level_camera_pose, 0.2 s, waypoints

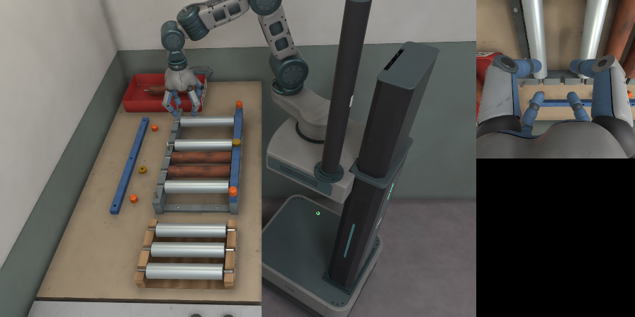R -223 777 1038, 0 100 0, -74 0 -67, 70, tips 0 -45 157, 44 0 158, 0 45 157, -44 0 158. Base. Camera 933, -4 71 71, 100 5 0
R444694509500600500426500433070t500500500i500500500m500500500r500500500 B500500500

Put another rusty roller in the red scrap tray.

R449694497500600500426500433070
